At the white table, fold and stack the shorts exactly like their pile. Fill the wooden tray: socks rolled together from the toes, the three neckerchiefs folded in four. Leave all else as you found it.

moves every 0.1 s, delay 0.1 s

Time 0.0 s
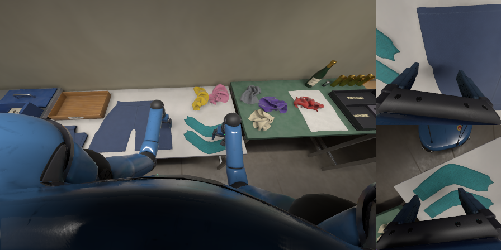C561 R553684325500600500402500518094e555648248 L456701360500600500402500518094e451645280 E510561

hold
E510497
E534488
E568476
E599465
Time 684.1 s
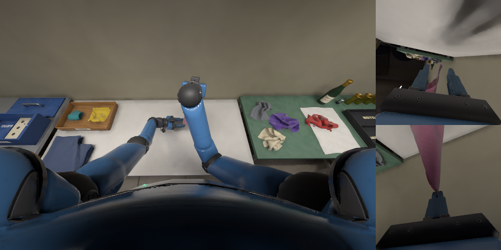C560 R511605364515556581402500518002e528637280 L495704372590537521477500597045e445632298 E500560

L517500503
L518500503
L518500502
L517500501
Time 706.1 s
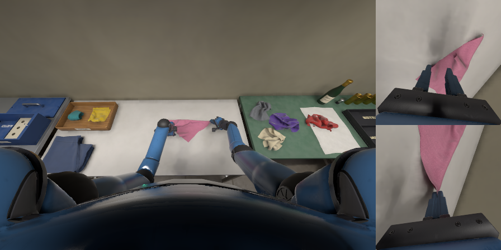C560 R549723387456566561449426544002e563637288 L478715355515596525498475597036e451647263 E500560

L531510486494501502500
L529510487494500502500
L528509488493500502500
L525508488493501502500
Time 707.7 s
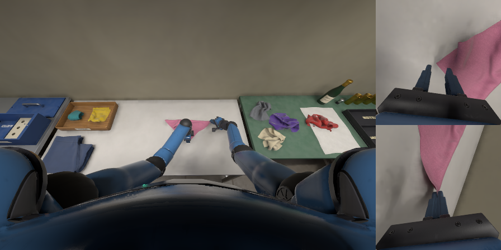C560 R549723387456566561449426544002e563637288 L501724345507600500501500600036e463642276 E500560

L499508500500498501500
L499511500500498501500
L499513499
L499513500500498500500
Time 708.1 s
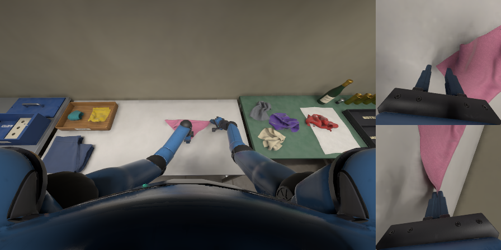C560 R549723387456566561449426544002e563637288 L501728345506600500498500600036e464641277 E500560

L499510500
L499508500500498501500
L500506500
L501503500500500500500
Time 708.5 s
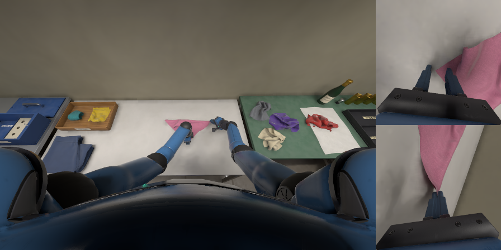C560 R549723387456566561449426544002e563637288 L501732344505600500495500600036e465640280 E500560

L500502500
hold
L500501500
L500501499500500500495
hold
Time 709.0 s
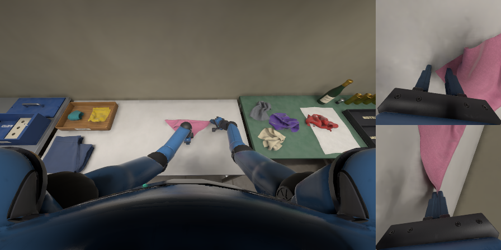C560 R549723387456566561449426544002e563637288 L501733345505600500496500600036e465639281 E500560

hold
hold
hold
hold
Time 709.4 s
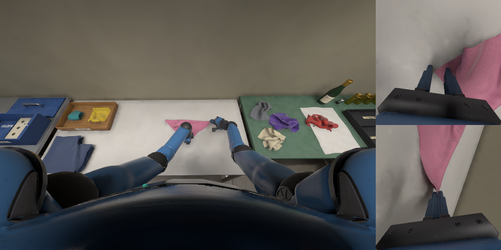C560 R549723387456566561449426544002e563637288 L501733345505600500496500600031e465640280 E500560

L500501500500500500495
hold
hold
L500501499499500500495
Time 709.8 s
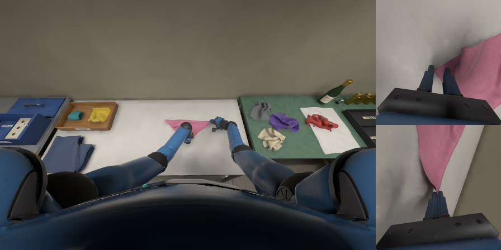C560 R549723387456566561449426544002e563637288 L501733345505600500496500600026e465640280 E500560

hold
hold
hold
L500501499500500500494
hold
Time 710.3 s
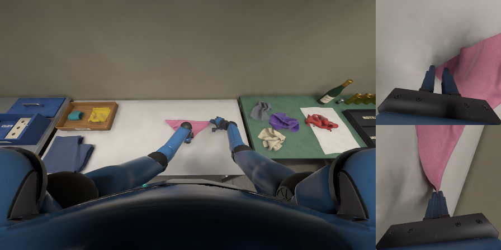C560 R549723387456566561449426544002e563637288 L501733345505600500496500600015e466639281 E500560

hold
hold
L499501499500500500495
hold
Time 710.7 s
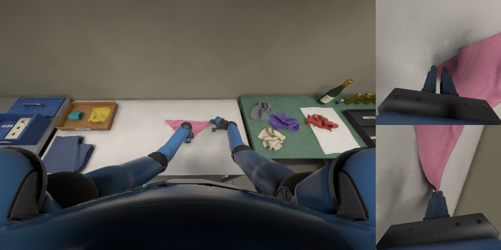C560 R549723387456566561449426544002e563637288 L501733345505600500496500600010e465640280 E500560

hold
hold
L500501500499500499497
hold
L500501500500500500504
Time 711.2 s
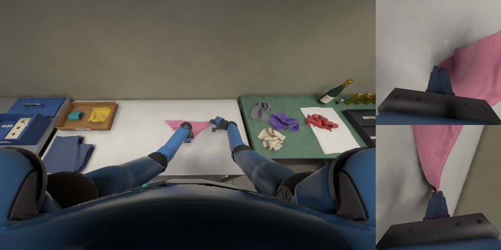C560 R549723387456566561449426544002e563637288 L501733345505600500496500600004e465639281 E500560

hold
L500501499500500500495
hold
hold
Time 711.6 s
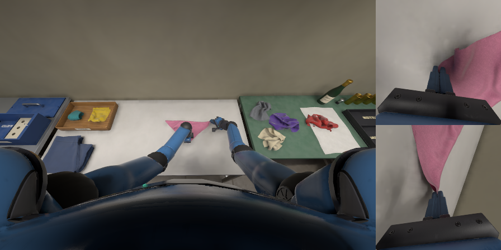C560 R549723387456566561449426544002e563637288 L501733345505600500496500600006e465639280 E500560

hold
hold
hold
hold
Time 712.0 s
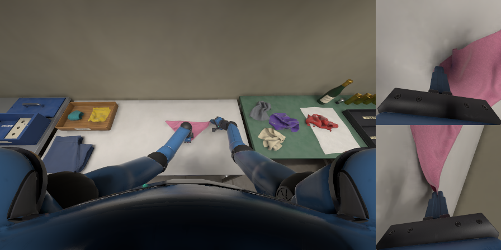C560 R549723387456566561449426544002e563637288 L501733345505600500496500600000e465639280 E500560

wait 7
L500497500
L500494500
L500491501
L500488501
L500487501
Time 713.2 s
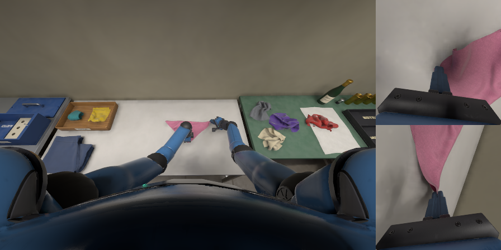C560 R549723387456566561449426544002e563637288 L501730345505600500496500600000e464640279 E500560

L500488501
L500488501
L500489501
L500490501
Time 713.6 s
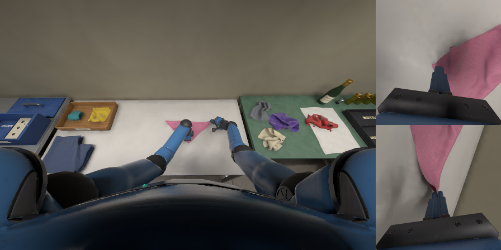C560 R549723387456566561449426544002e563637288 L501725345505600500496500600000e464641277 E500560

L500492501
L500495500
hold
hold
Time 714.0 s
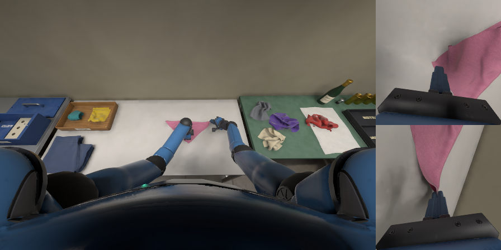C560 R549723387456566561449426544002e563637288 L501722346505600500496500600000e463641277 E500560

hold
L500504499500500500510
L499508497501500501518
L499509496
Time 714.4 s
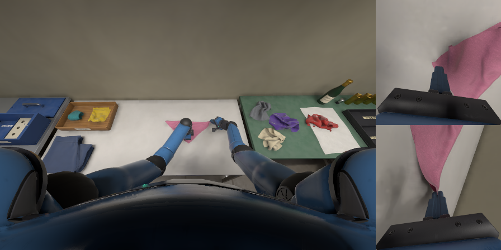C560 R549723387456566561449426544002e563637288 L501724345505600501496500600005e463642276 E500560

L500509496501501501522
L500509497501501501500
L499508497501501501509
L499508497502500501500
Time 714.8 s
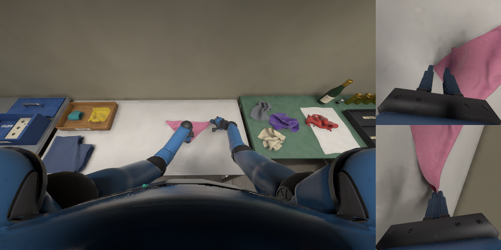C560 R549723387456566561449426544002e563637288 L501728344503600502497498600036e464642276 E500560

L499509496501500502500
L500508498
L501506500
L500505500
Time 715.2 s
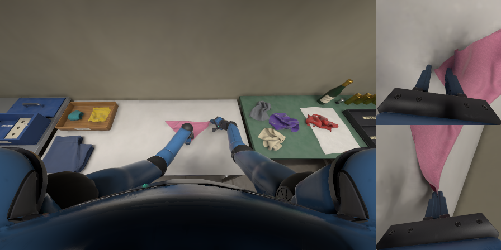C560 R549723387456566561449426544002e563637288 L500731343501600503497497600036e465641277 E500560

L500505500
L500504500
L500503499
L500502500
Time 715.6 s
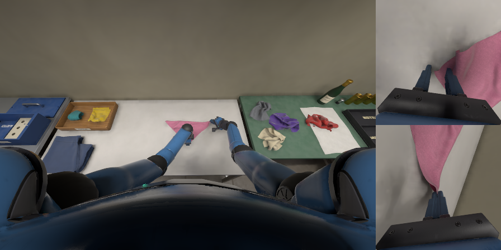C560 R549723387456566561449426544002e563637288 L500733343501600503497497600036e465641277 E500560

L500502500
L500502500
hold
hold
L500502500501500499495
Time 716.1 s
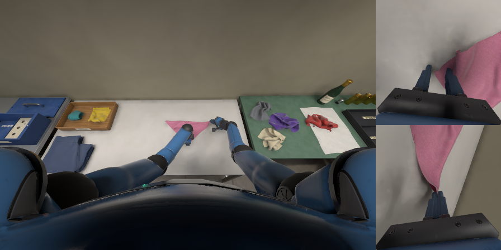C560 R549723387456566561449426544002e563637288 L500733343501600503497497600036e465641278 E500560

hold
L500502500500500500500
hold
hold
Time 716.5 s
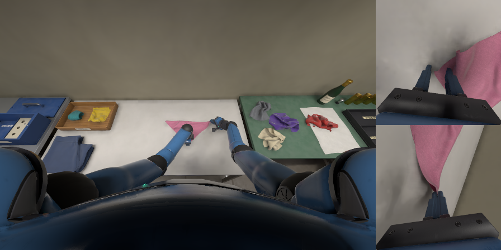C560 R549723387456566561449426544002e563637288 L500733343501600503497497600035e465641278 E500560

hold
L500502499500500500495
hold
hold
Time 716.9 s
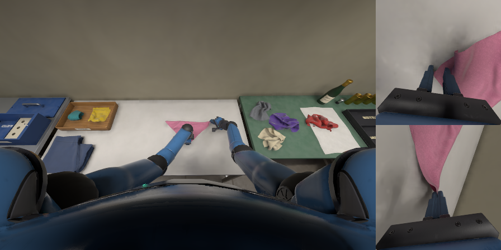C560 R549723387456566561449426544002e563637288 L501733343501600503497497600026e465641278 E500560

hold
L499502499500500499494
hold
hold
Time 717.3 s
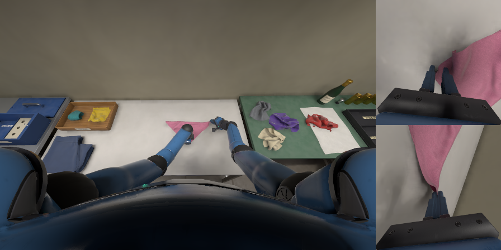C560 R549723387456566561449426544002e563637288 L500733343502600504497496600020e465641277 E500560

hold
L499502499499500500495
hold
hold
hold
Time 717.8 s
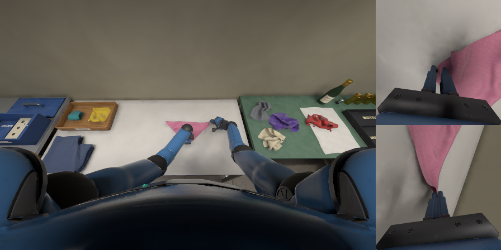C560 R549723387456566561449426544002e563637288 L500733343502600503497497600015e465641277 E500560

L499503499500500500495
hold
hold
hold
L499503498499500500497
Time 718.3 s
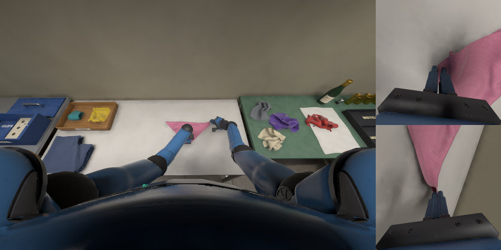C560 R549723387456566561449426544002e563637288 L501733343502600504497496600011e465641277 E500560

L499503498499500500497
hold
hold
L499503498499500500495
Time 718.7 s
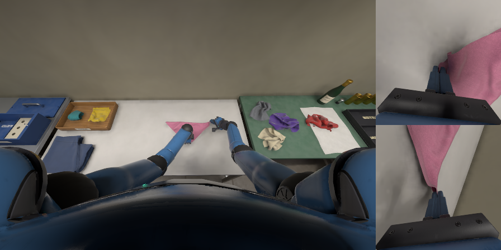C560 R549723387456566561449426544002e563637288 L500733343502600504497496600006e465641277 E500560

hold
hold
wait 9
L499499498
L499495499
